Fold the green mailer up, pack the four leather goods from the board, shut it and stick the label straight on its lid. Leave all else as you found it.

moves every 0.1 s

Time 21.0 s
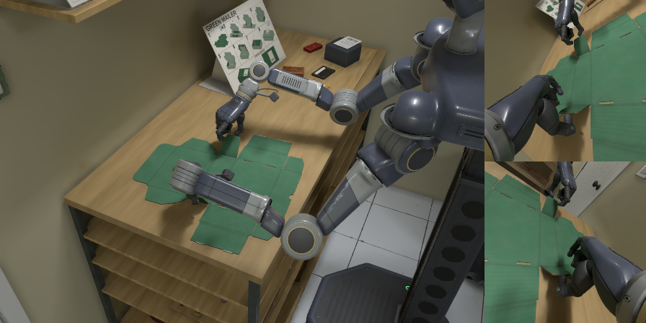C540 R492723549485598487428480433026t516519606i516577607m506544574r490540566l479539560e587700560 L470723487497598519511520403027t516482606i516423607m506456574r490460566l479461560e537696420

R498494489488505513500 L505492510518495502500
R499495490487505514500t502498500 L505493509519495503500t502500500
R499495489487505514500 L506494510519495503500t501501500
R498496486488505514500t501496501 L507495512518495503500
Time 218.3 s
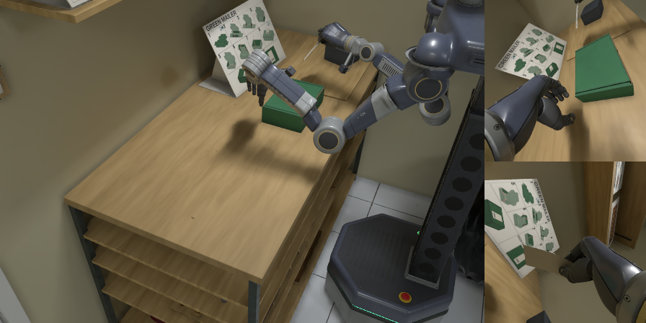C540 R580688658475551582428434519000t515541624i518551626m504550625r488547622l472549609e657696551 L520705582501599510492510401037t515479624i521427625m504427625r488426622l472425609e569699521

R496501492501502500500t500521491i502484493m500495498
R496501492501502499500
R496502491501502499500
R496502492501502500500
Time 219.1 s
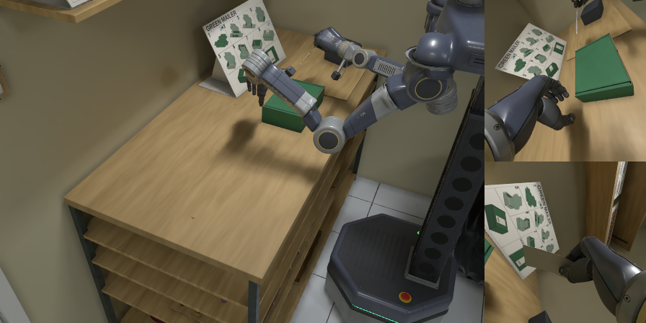C540 R575688651480549585428434521000t515541624i518551625m503550625r488547622l472549609e652678541 L520705582501599510492510401037t515479624i521427625m504427625r488426622l472425609e569699521

R484506471505507498500e508496497
R476511454508510496500e508498498
R473513446511510496500e505511504
R472513446513510496500e498526513
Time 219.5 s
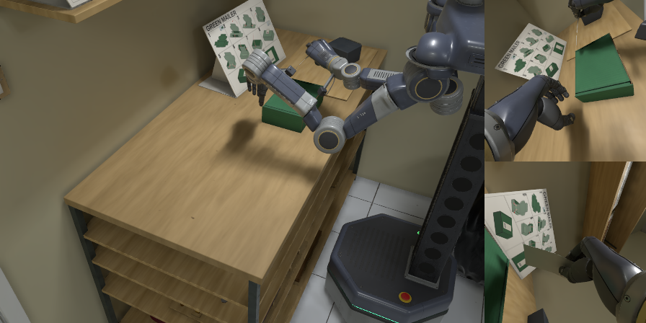C540 R565692634492540591428434523000t515541624i518551625m503550625r488547622l472549609e656679541 L520705581501599510492510401037t515479624i521427625m504427625r488426622l472425609e569699521

R473515447515509495500e490534521
R477517451515508495500e482526520
R487511469510505497500e484511511
hold
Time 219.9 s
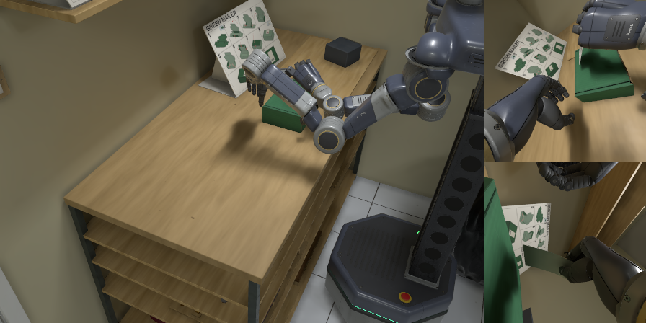C540 R556698614505521598426435518000t515541624i518551625m503550625r488547622l472549609e651689548 L520705582501599510492510401037t515479624i521427625m504427625r488426622l472425609e569699521

R501498500
hold
R501501501 L502499502500501500500
R500508502502500502500 L506501509499503500500
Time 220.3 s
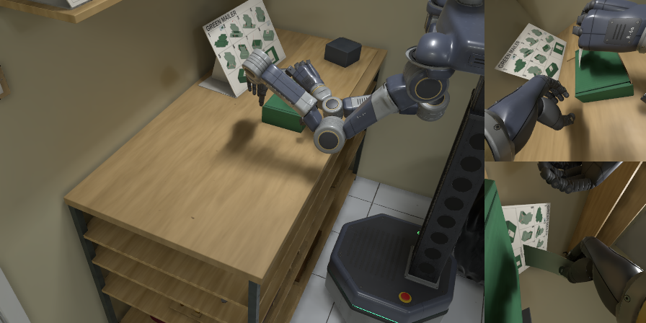C540 R556698614505521598426435518000t515541624i518551625m503550625r488547622l472549609e650689548 L520705582501599510491510401037t515479624i521427625m504427625r488426622l472425609e569699521

R499515502504501503500 L511503517498505501500
R503516501502501501500 L513503520497506501500
R508515498499501498500 L513502520497507501500
R511513496498500496500 L514502520498507501500
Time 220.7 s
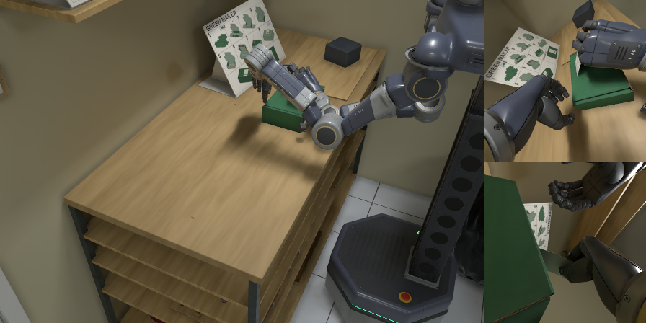C540 R557705614507518598427434517000t515541624i518551625m503550625r488547622l472549609e650692550 L525706589500600506482506402037t515479624i521427625m504427625r488426622l472425609e569698525

R510511496497500495500 L514503520498507501500
R508511497497500495500 L513503520497506501500
R506511498497500495500 L513503521497506501500
R504510500498500495500 L513503521498506501500
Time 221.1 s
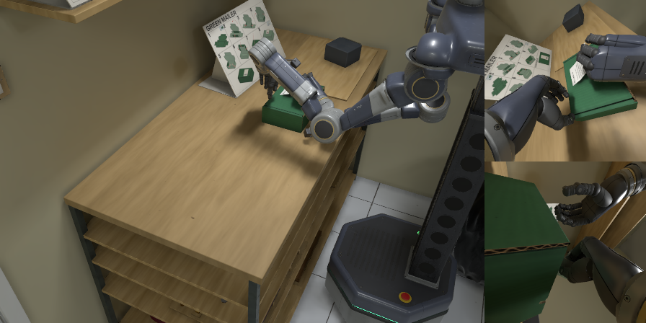C540 R560710612508522597422441519000t515541624i518551625m503550625r488547622l472549609e653691549 L530708598500600502473502404037t515479624i521427625m504427625r488426622l472425609e568696530

R503507500498500497500 L512503519498506501500
R502504500 L508501511499504501500
hold
hold
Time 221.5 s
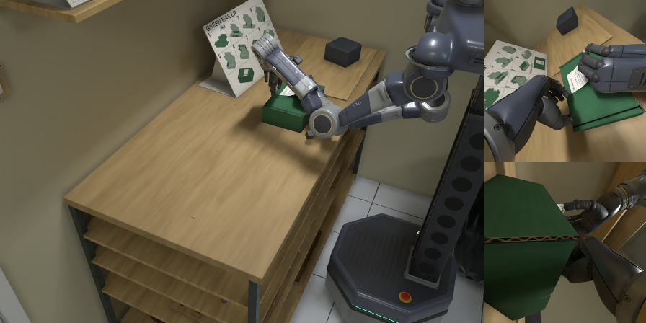C540 R560712612508523597420443520000t515541624i518551625m503550625r488547622l472549609e653691548 L533709603499600501467500406037t515479624i521427625m504427625r488426622l472425609e568695532

hold
hold
hold
R502500502 L502499502
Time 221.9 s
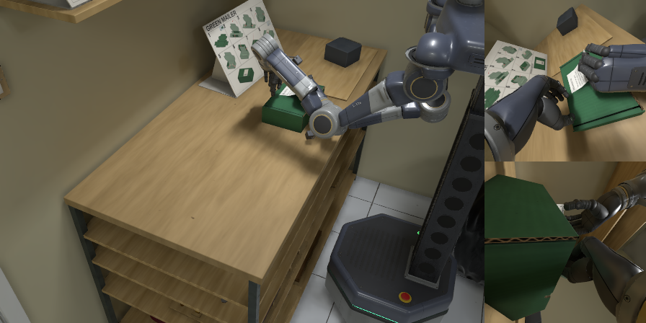C540 R560712612508523597420443521000t515541624i518551625m503550625r488547622l472549609e653691548 L533709603499600501467501406037t515479624i521427625m504427625r488426622l472425609e568695532

hold
R502499502
hold
hold
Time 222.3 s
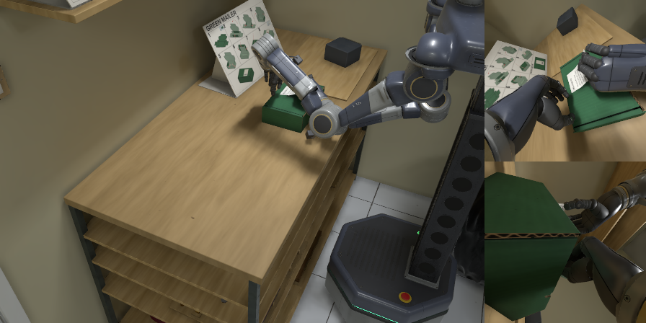C540 R561712613508523597420443520000t515541624i518551625m503550625r488547622l472549609e653691548 L533709603499600501467501406037t515479624i521427625m504427625r488426622l472425609e568695533

R501500500 L511500513
R500500501 L520502527
L524504533
R501499501 L523506531
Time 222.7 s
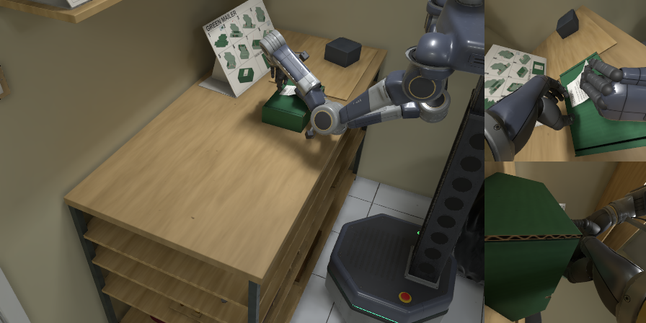C540 R560712613508523597420443521000t515541624i518551625m503550625r488547622l472549609e653691549 L541710614499600501467500406037t515479624i521427625m504427625r488426622l472425609e570695537

L522513526
L519519521
L512521512
L504518503
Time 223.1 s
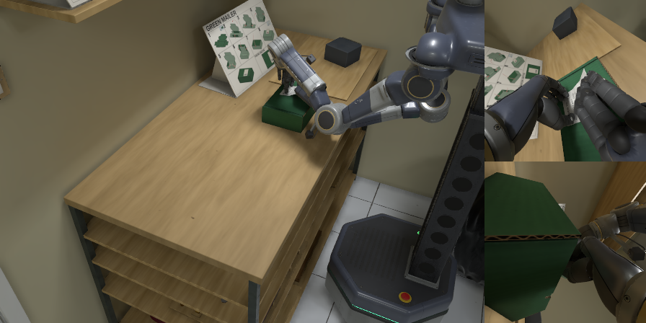C540 R560712613508523597420443521000t515541624i518551625m503550625r488547622l472549609e653691548 L547718621499600501467500406037t515479624i521427625m504427625r488426622l472425609e574698540

L501511500
Rt498519491i502485493
L501506499
hold
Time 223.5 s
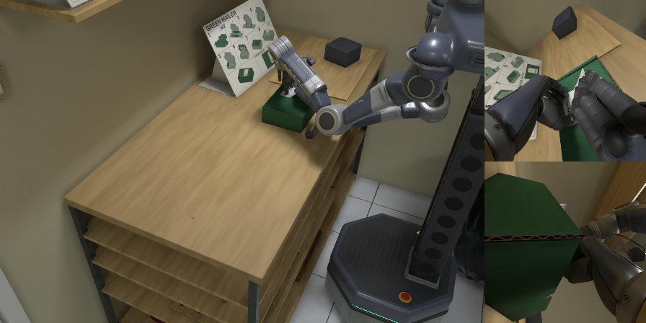C540 R560713613508523597420443521000t514541624i517551625m503550625r488547622l472549609e652691549 L547718621498600501467501406037t515480624i521427625m504428625r488426622l472425609e575699540

R501500500t498519492i503483493
hold
R501499500i502484493r500497498
Lt499500501m500499501
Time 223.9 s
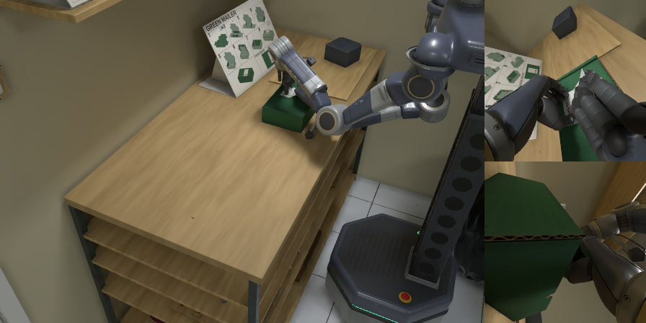C540 R560713613508523597420443520000t515540624i520550626m503550626r488546622l472549609e652691549 L547718621498600501467501406037t515480624i521427625m504427625r488426622l472425609e575699540

Ri500488495r500498499
Rt499521491i496495498m501493496e502507505 Lm500498501
Re505516511
R502499500500500499500t500520492i497491497e506520514
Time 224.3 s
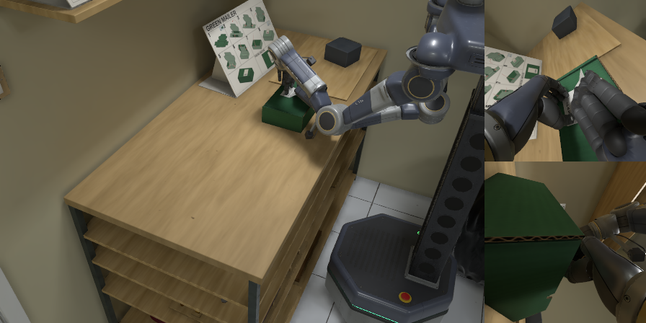C540 R560713613508523597420443520000t514541624i522552626m503551626r488544620l472549609e653694551 L547718621498600501467500406037t515479625i521427625m504427625r488426622l472425609e575699540

Rt500519492i498488495e505520516
Re503519518
Re502518519
Re501518519
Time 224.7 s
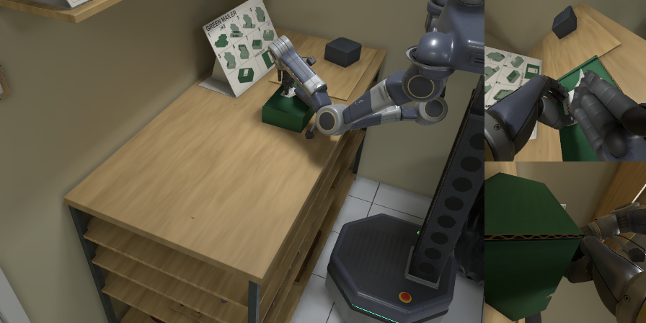C540 R560713613508523597420444520000t514541624i523552626m503551626r488544620l472549609e656703559 L547718621498600501467500406037t515479625i521427625m504427625r488426622l472425609e575698540

Re500517519 Lt499501499
Re499515520
Re498513520
Rt501518492m501492495e497512520
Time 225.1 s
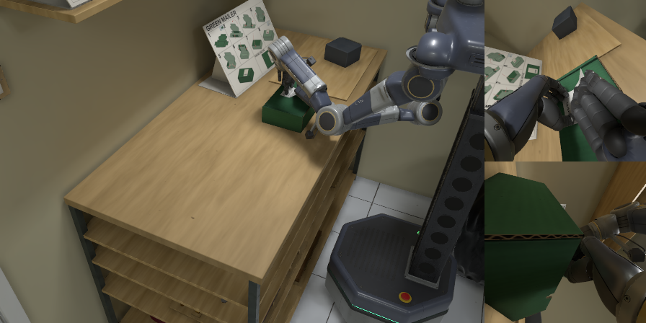C540 R560713613508523597420444520000t514541624i523552626m503551626r488544620l472549609e656710567 L547718621498600502467501406037t515480624i521427625m504428625r488426622l472425609e575699540

Re496512520 Lm499497501
Re495510519 Lt498500501
Rt501517493m501492496e495509519
Rt500508497i499494498m500496498
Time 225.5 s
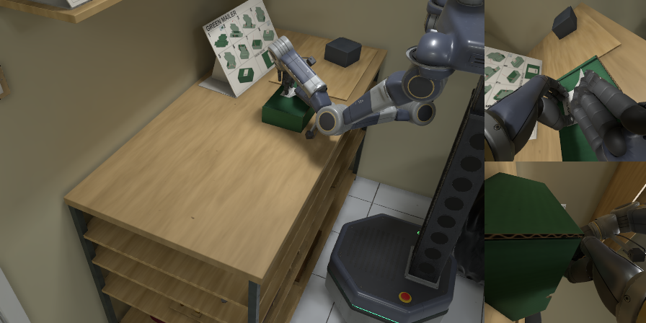C540 R560713613508523597420444520000t515541624i523552626m503551626r488544620l472549609e654714576 L547718621498600501467501406037t515479624i521427625m504427625r488426622l472425609e575699540

R502499500t500499500i500501500m500501500
Rt500498500i500502500m500502500r500502500l500502500
R501499500t499497500i500503500m500503500r500503500l500504500 Lm500498501
Rt499496500i500503500m500504500r500505500l500505500e498501503
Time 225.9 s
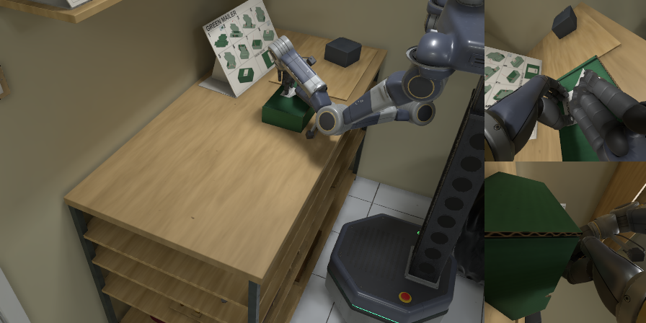C540 R560712613509523597420444521000t516539624i523555626m503554626r488546620l472552609e654715577 L547718621498600501467500406037t515479625i521427625m503427625r488426622l472425609e575699540

Rt498490500i500509499m500510500r500511501l500510500
Rt498485500i499511499m500511500r500515501l500513500 Lm501498501
Rt498485500m501509500r500511500l500509500
Rt497487500i499504500r500509500l500507500
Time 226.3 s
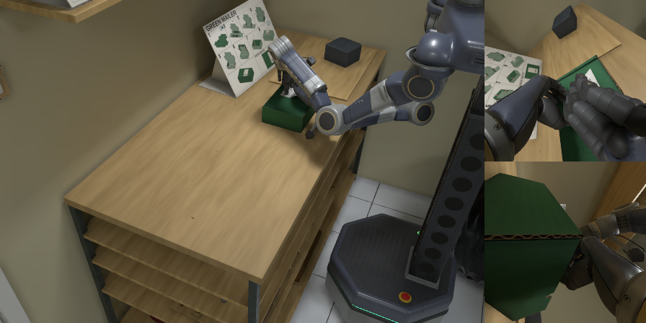C540 R560713613508523597420444520024t518526623i522565625m504565625r488561621l472565609e654715578 L547718621498600501467501405037t516479625i521427625m504427625r488426622l472425609e575699540

Rt495490500i499501500r500506501l500504500
Rr500504501
Rt494494501
R503498500t493496501e502498495 Lm500498501
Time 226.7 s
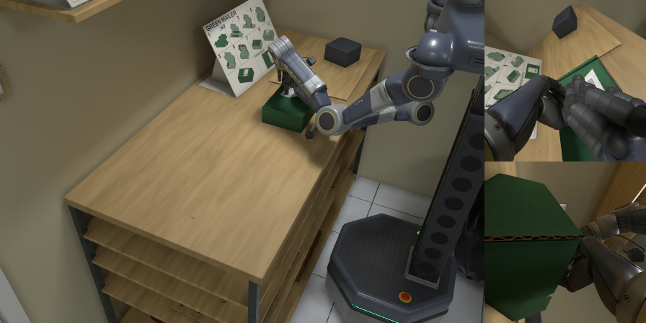C540 R560712613508523597420444520029t518522624i521566625m504566625r488566622l472568609e654715578 L547718621498600501467501405037t516479625i521427625m504427625r488426622l472425609e575699540

Rt493497501e502497493
Rt492498501
Lt497501500
Rt493497500
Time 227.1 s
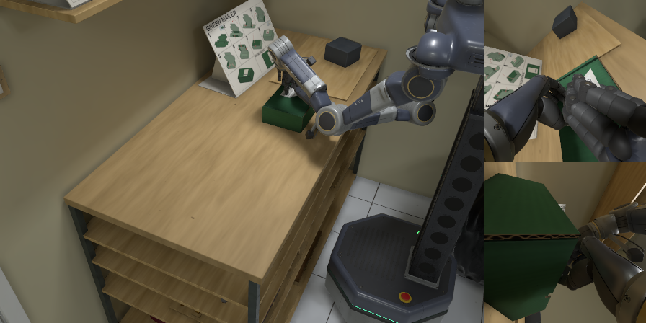C540 R560712613509523597420444521028t512522625i521566625m504566625r488566622l472568609e654714576 L547718621498600501467501405037t515479625i521427625m504427625r488426622l472425609e575699540

R502500501t495498500
Rt503505500 Lm500498501
Rt504506500
Rt504505500 Lt498501500
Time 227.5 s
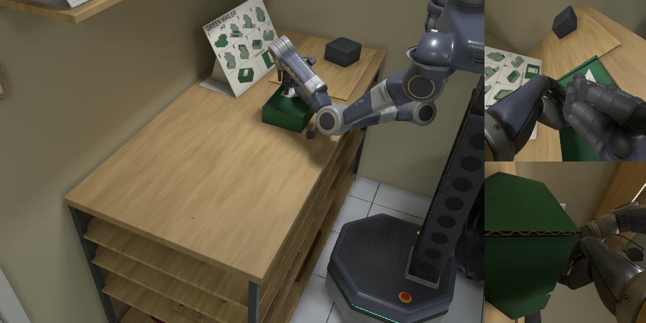C540 R561712613509523597420444520025t514526625i521566625m504566625r488566622l472568609e654714576 L547718621498600501467501405037t515479624i521427625m504427625r488426622l472425609e575699540

hold
hold
hold
R508499497e506499496
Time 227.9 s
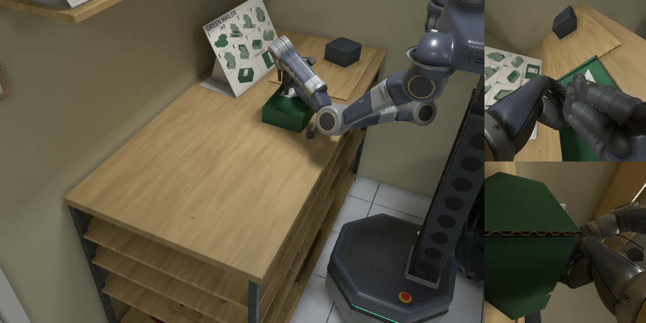C540 R561712613509523597420444521023t515527625i521566625m504566625r488566622l472568609e654714576 L547718621498600501467501405037t515480624i521427625m504427625r488426622l472425609e575699540

R515498493e514500493
R522497489e520500493
R526497488499499501500e523502498
R525499490494495506500
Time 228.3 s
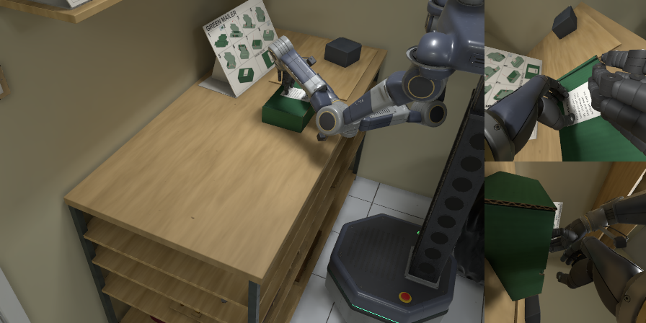C540 R570711608506525597420443520023t515527625i521566625m504566625r488566622l472568609e663715574 L547718621498600501467501405037t515479624i521427625m504427625r488426622l472425609e575699540

R521501493489490512500
R517503495486487514500
R515506495485486514500
R512509496485487515500e511512550
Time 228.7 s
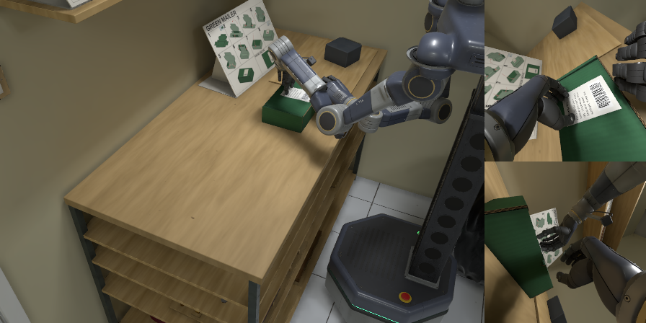C540 R576714605480543588430430518023t515527625i521566625m504566625r488566622l472568609e674720588 L547718621498600501467501405037t515479624i521427625m504427625r488426622l472425609e575699540

R510511497485487515500
R508512497485487514500
R507513498486487514500
R506514499486487514500
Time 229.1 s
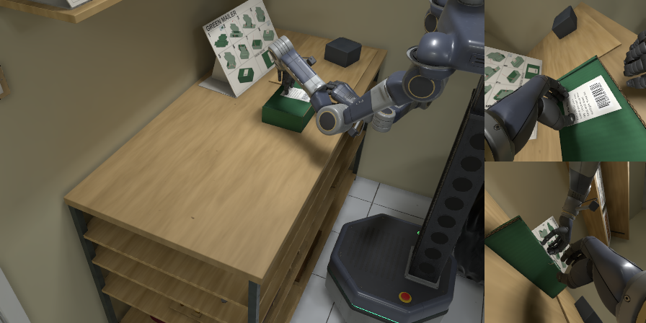C540 R578720603452552571444420521023t515528625i521566625m504566625r488566622l472568609e671723617 L547718621498600501467501405038t515480624i521427625m504427625r488426622l472425609e575699540

R504516500485487514500e481489554
R503519500486488512500e488488540
R501521500489489510500 L500506499499499500500
R496513502493494506500 L500506496500492500500
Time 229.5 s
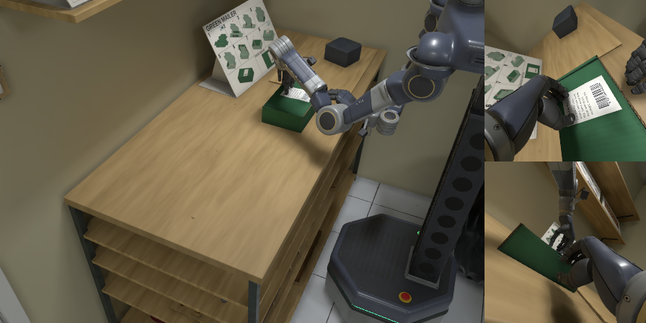C540 R578727602433553552454415526023t515528625i521566625m504566625r488566622l472568609e664717636 L547718622498600501468500405038t515480624i521427625m504427625r488426622l472425609e575699540

R492504504497498502500 L500506493500485500500
R494500502 L504507486499482500500m499498501
L510507482499481499500
R500500499 L522507487499481499500t501501500m499503500
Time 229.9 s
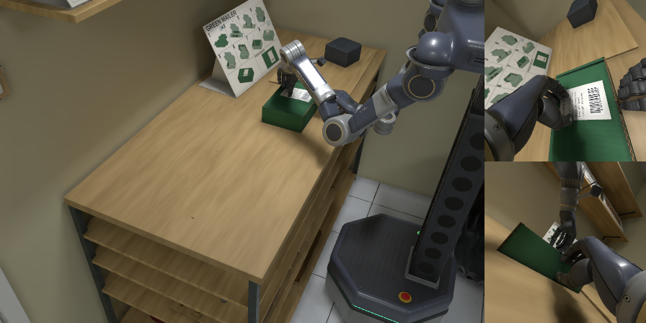C540 R576728603431553549455415528023t515528625i521566625m504566625r488566622l472568609e664717637 L550718617498600502496502400038t511478624i521427625m503423626r488426622l472425609e580705535

L532508494498482499500t503497500i500501500m501501500
L528508489498489499500t505495500i500503500m501501500
L518507481m501500500
L519507488t502499500
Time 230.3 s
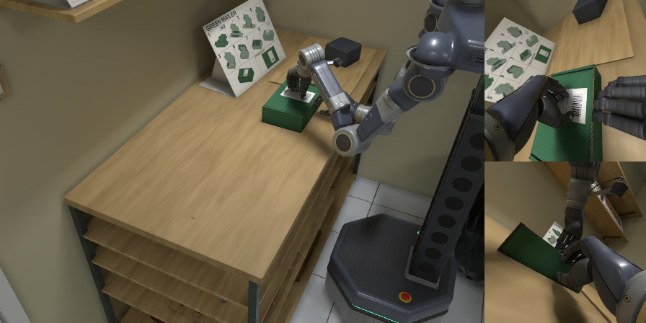C540 R576728603431553550455415528023t515528625i521566625m504566625r488566622l472568609e664717637 L559719613497600502509502400033t514474624i521427625m504424625r488426622l472425609e589712531

L522507497t501502500i500502500
L515507493t501503500m500501500
L504506485t503504501i500499500
L499506486
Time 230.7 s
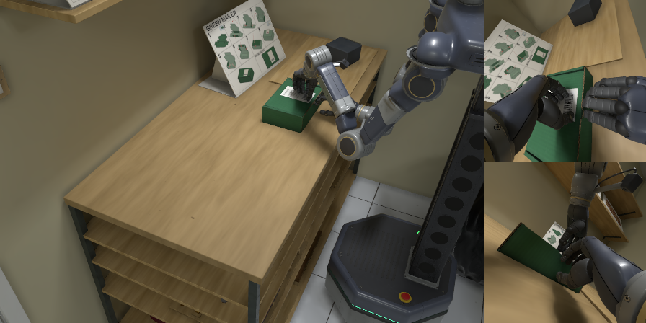C540 R576728603431553550455415528023t515528625i521566625m504566625r488566622l472568609e664717637 L564719610498600502509502400035t515475624i521425625m504425625r488426622l472425609e592714529

hold
hold
Lt500501500
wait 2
R500500498
R499500498 Lt500499500i500506499
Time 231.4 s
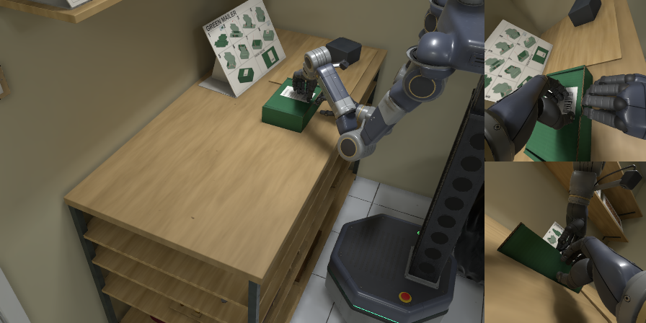C540 R576728603431553550455415528023t515528625i521566625m504566625r488566622l472568609e664717637 L564719609498600502509502400036t515476624i521424625m504426625r488426622l472425609e592714528

R499500498 Lm500501500
Lt500498500
Lt500499500
hold
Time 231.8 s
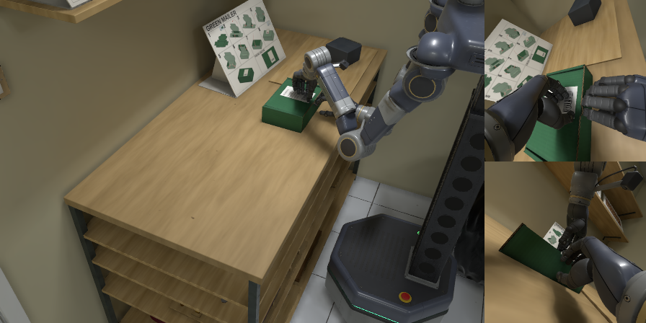C540 R576728603431553550455415528023t515528625i521566625m504566625r488566622l472568609e664717637 L563719609498600502509502400032t516474624i521429625m504425625r488426622l472425609e592714528

R504497498t500493500i500507500m500507500r500508500l500508500 L500500497t500501500i500500501m500500501l500499500
R512493494t500488500i500512500m500512500r500510500l501511500 L500486497t499506501i500496501m500497501r500496500l500496500
R518486494500503500500r500510500l500510500 L497472490500500500500t499512501i500491501m500493501r500492500l500492500
R520478501499508499500l500505500 L494464475502501500500t500513501i500490500m500493500r500491500l501492500
